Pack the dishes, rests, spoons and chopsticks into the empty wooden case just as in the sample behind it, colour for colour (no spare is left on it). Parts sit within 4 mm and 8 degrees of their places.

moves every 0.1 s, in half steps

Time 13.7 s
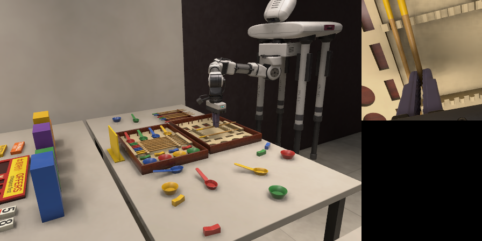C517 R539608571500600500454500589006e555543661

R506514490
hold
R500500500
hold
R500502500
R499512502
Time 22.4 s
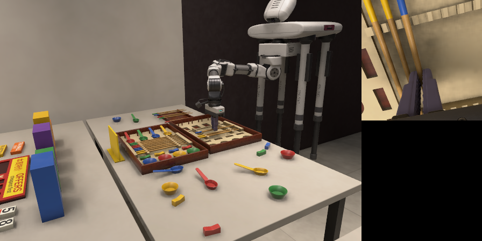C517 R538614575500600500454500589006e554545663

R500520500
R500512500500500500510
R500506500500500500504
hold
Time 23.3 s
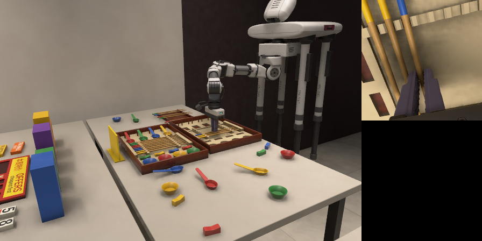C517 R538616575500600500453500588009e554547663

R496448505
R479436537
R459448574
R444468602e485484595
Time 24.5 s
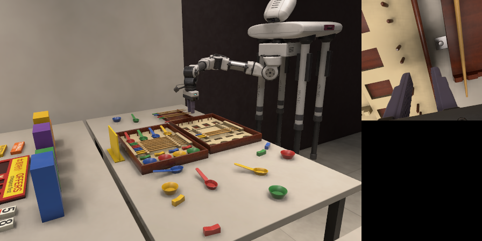C517 R507603630500600500454500589027e553540708

R436500616
R436498616
R436498616
R437498615
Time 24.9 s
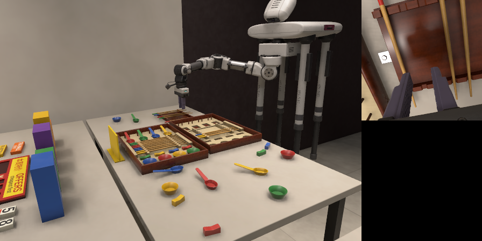C517 R493602654500600500454500589027e557541719

R437500613
R440498605
R447498593
R460498572
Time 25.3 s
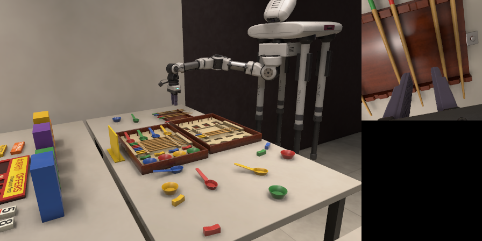C517 R481602676500600500454500589027e558542724

R473500552
R485500526
hold
hold
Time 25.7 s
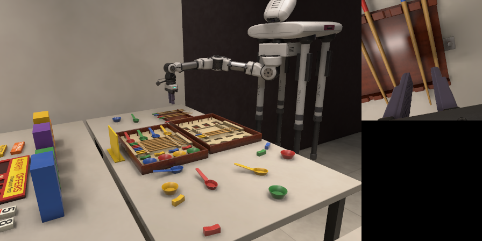C517 R477602684500600500454500589027e558543725

hold
R486504486500500500493
R473510476
R476528480
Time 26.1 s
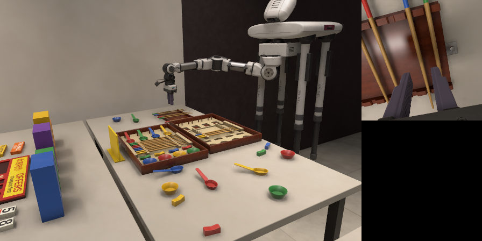C517 R475603681500600500454500589027e556544720

R489544491
R498558499500498500500
R500564500
R500552500
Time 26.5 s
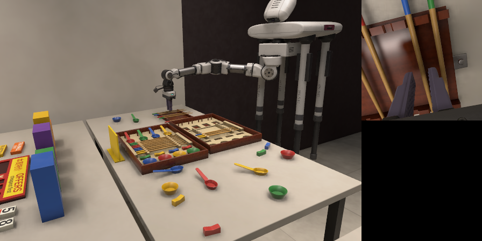C517 R473614680500600500453500588020e555550718

R500532500500500500480
hold
hold
hold
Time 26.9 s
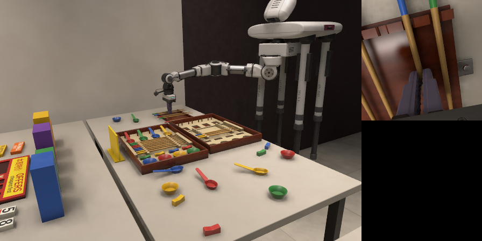C517 R473618680500600500453500588006e555552718

R500482500
R504460495
R518438471
R537434441
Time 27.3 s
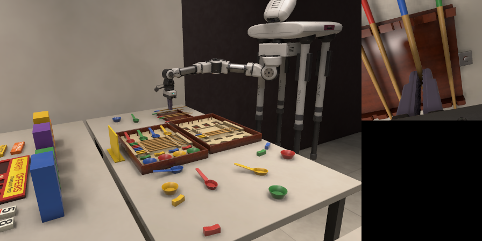C517 R476609676500600500453500588006e555548719

R553452411
R564478394500502500500
R570496386
R572500387
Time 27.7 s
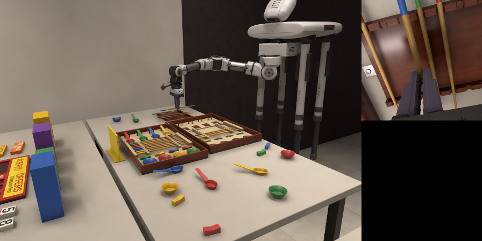C517 R489604654500600500454499589006e555542717

R572500387
R570500386
R570500386
R570500386
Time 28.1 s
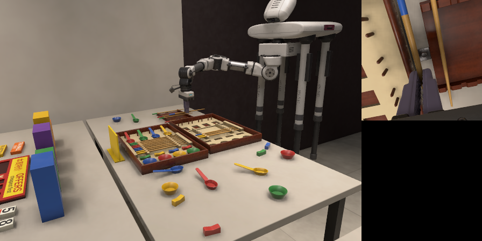C517 R504604630500600500454500589006e553541708

R570500386
R570500386
R570500386
R570500386e495508416
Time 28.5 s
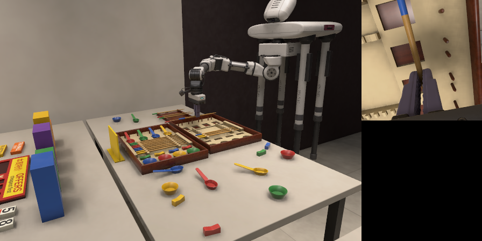C517 R519604606500600500454500589006e551540693

R570502386
R566504389
R559508401
R551514417
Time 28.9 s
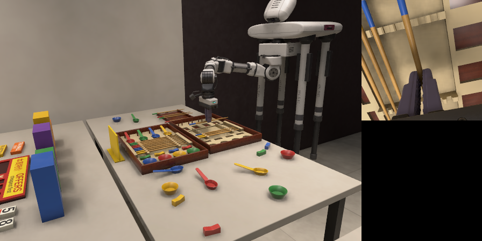C517 R532606584500600500454500589006e552542674

R535520445
R518522471
R506516490
hold
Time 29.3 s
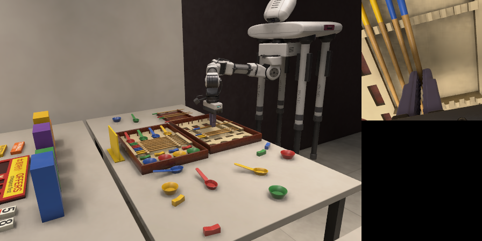C517 R536609578500600500454500589006e553544667

hold
hold
R499510502
R499520502
R499526502
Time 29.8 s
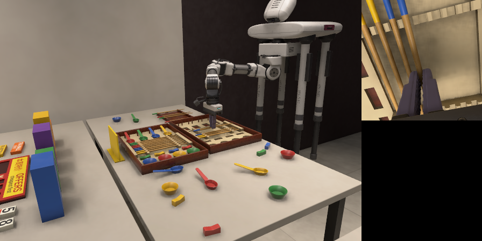C517 R536612579500600500454500589006e553545667

R500524500
R500518500
R500510500500500500510
R500506500500500500504
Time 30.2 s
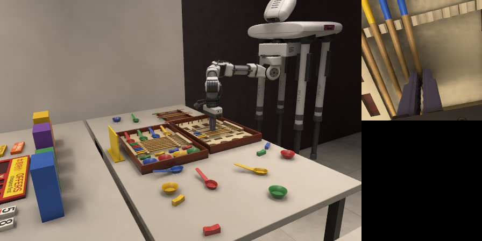C517 R536615579500600500454500589006e553547667

hold
hold
hold
hold
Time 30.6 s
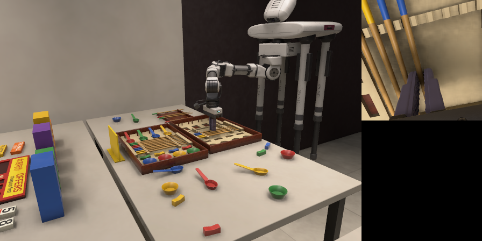C517 R536615579500600500454500589009e553547667

hold
hold
hold
R500478500
R498454506
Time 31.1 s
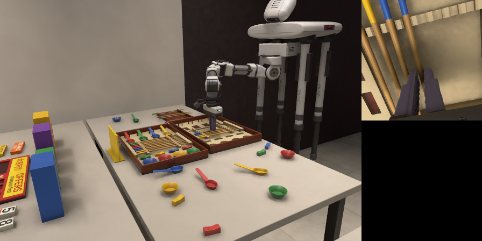C517 R536614579500600500454500589009e553546667

R480442533
R460448566
R446466590
R442484602500500500518
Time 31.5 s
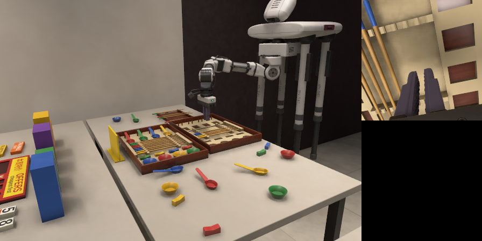C517 R529604590500600500454500589009e552540678

R440496607
R438498606
R438496606
R438496606
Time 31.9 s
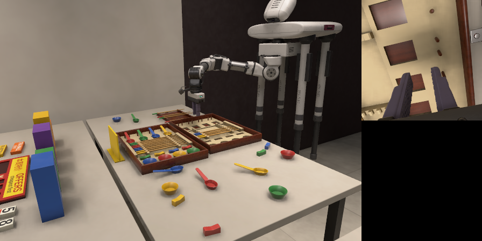C517 R514603615500600500454500589027e551540696

R438496606
R440498605
R447498595
R454498581
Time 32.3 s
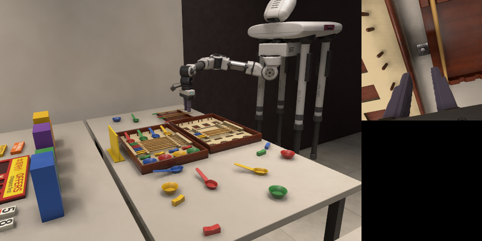C517 R502602636500600500454500589027e554540710

R465498559
R475498540
R488500519
hold
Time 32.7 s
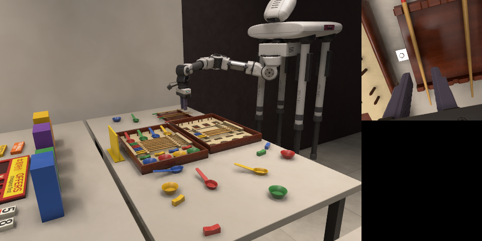C517 R498602643500600500454500589027e555540714

hold
hold
R486504488500498500493
R475510477
R479528478
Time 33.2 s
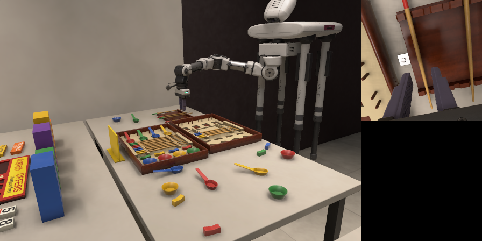C517 R496603641500600500453500588027e554541710

R491544490
R498558499
R500562500
R500550500
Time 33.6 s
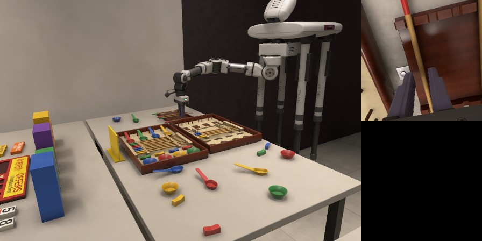C517 R494612640500600500453500588020e552547709

R501530498500500500480
R500512500
hold
hold
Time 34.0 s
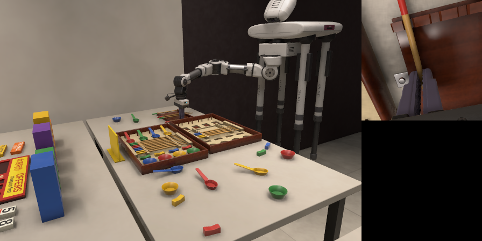C517 R494618640500600500453500588006e552548708

R500484500
R503466497
R515442480
R531434456
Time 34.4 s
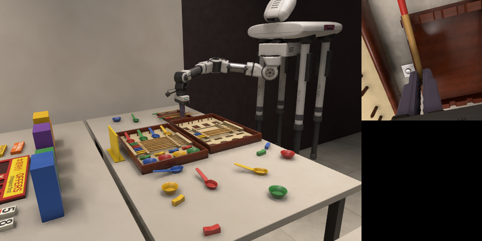C517 R496609637500600500453500588006e553545708

R549450427
R563478407
R570494397
R570498395500502500500
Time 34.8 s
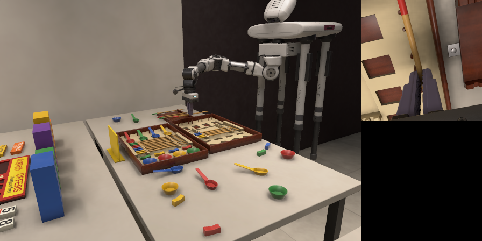C517 R509604618500600500453500588006e552541699

R572500395e494506435
R572502397e496506429
R570502397
R568502400
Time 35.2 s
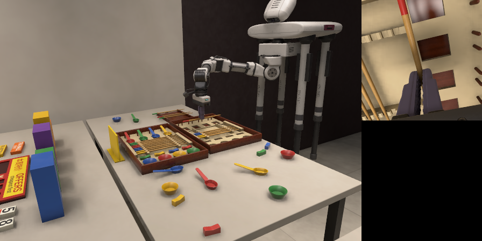C517 R524605596500600500454500589006e551541684

R561508413
R548516429
R530520452
R517520474
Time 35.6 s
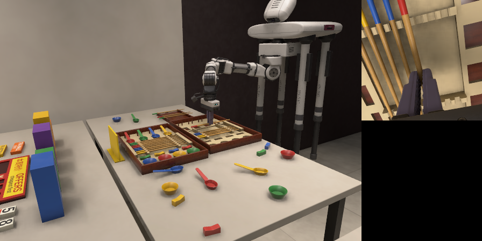C517 R533608583500600500454500589006e552543671

R506514491
R503506499
hold
R500500500
R500502500
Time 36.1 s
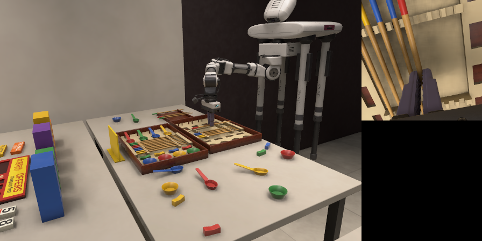C517 R534609582500600500454500589006e552543671

R500510500
R500520500500498500500
R500526500
R500524500
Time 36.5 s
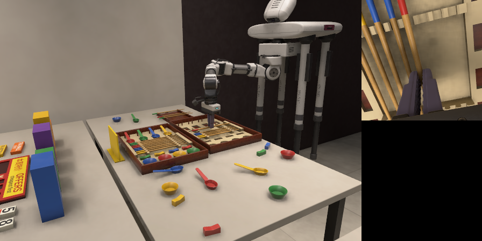C517 R534613583500600500453500588006e552545671

R500516500
R500510500500500500510
R500506500500500500504
R500504500
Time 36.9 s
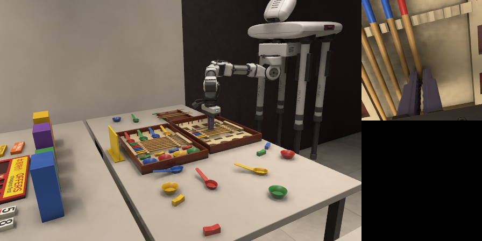C517 R534615582500600500453500588006e552546670

hold
hold
hold
hold
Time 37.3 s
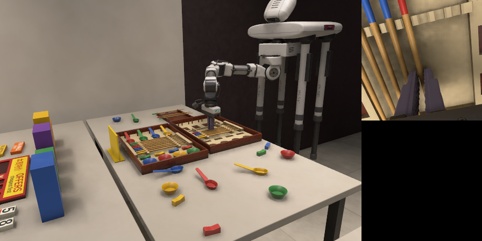C517 R534615582500600500453500588009e552547670

hold
hold
R500472500
R494446509
R474440543
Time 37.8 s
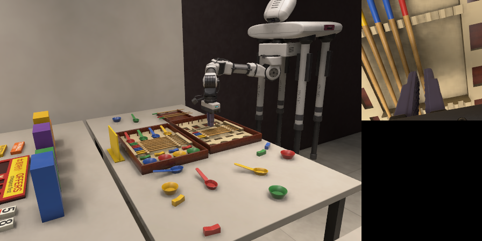C517 R533608584500600500453500588009e552544671

R454454583
R439472609
R434488616500500500518
R433496618
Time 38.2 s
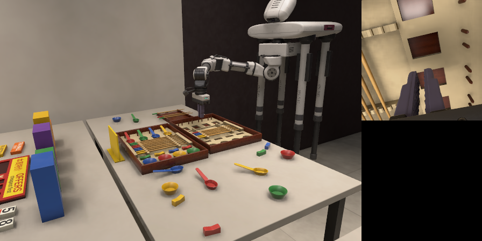C517 R520604606500600500453500588009e551540689

R433498618
R433496618
R432498619
R432498619
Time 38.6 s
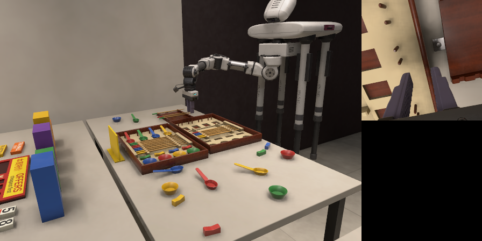C517 R508603628500600500453500588027e553540706

R433498618
R433498618
R436498616
R439498609
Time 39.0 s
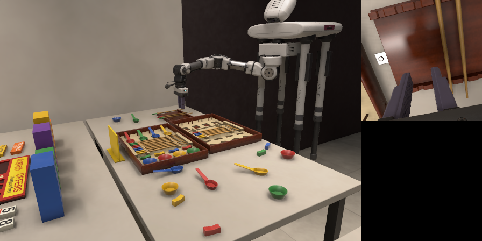C517 R492602656500600500453500588027e556540718

R446498597
R457500573
R471500551
R486498524
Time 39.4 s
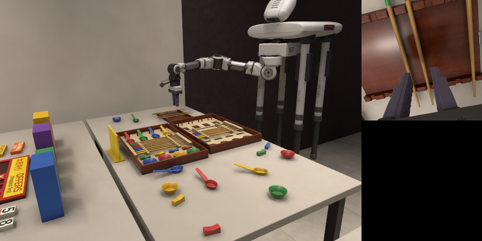C517 R484602670500600500453500588027e558542723

hold
hold
hold
R484504487500502500493
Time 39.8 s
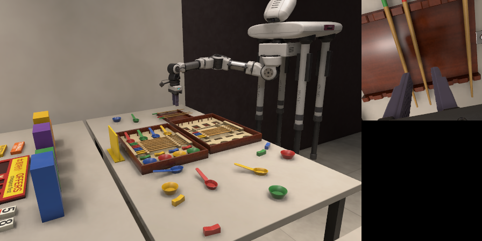C517 R484602670500600500453500588027e558542723

R472512478
R479528478500502500500
R490544492
R498560499
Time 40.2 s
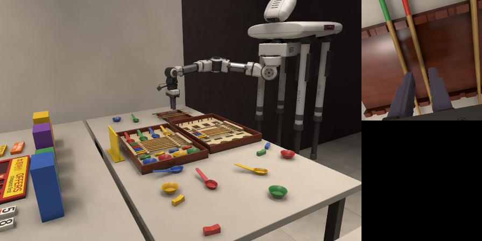C517 R480609667500600500455500589020e555545717

R500566500
R501552498
R500530500500500500480
R500512500
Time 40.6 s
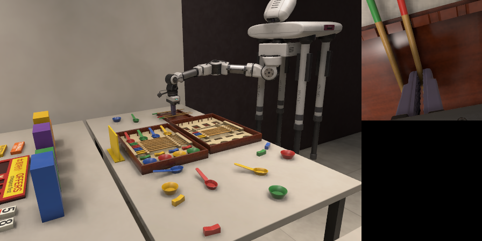C517 R480618667500600500455500589006e555550717

R500502500
hold
hold
R500486500
R501466496
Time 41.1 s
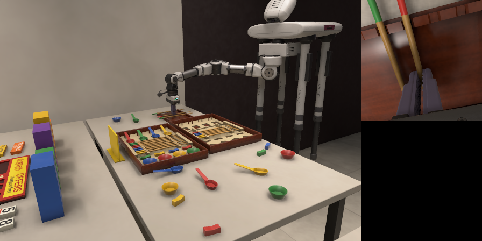C517 R480616667500600500455500589006e555550717

R513442477
R529434454
R548450424
R560474405e496486479
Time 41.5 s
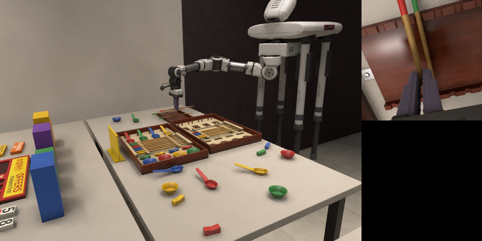C517 R488605655499600500455500589006e555543716

R567492398
R568498396
R566500395
R567500393
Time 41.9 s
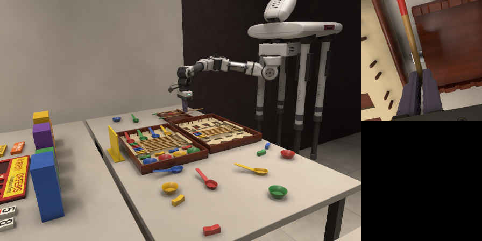C517 R501604633500600500455500589006e553542709

R566500395
R568500396
R568500396
R566502395
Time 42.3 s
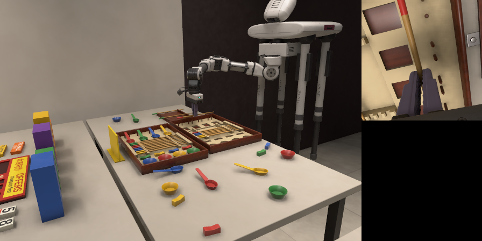C517 R516604611500600500455500589006e551541696

R565502397500498500500
R565504399
R556508410
R544516427
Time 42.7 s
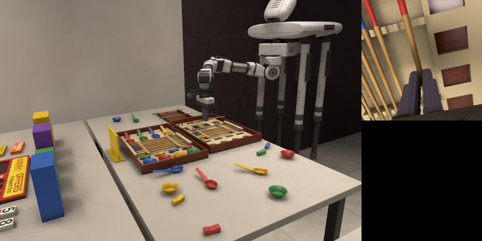C517 R528606591500600501454499589006e551541680

R529520454
R516520476
R506514491
hold
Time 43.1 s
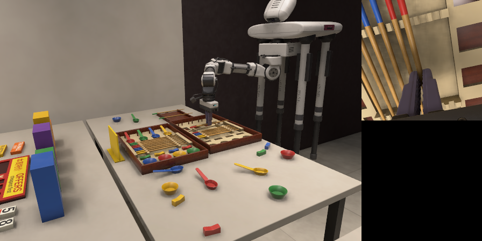C517 R531609586500600500454500589006e552543674

hold
hold
R499508502
R499520502
R500526500
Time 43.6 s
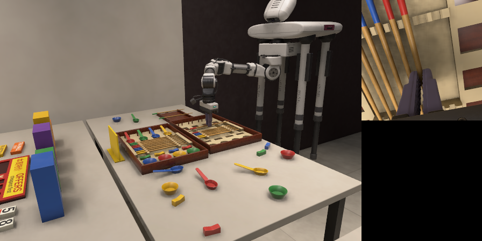C517 R531612587500600500454500589006e552544674

R500524500
R500516500
R500510500500500500510
R500506500500500500504
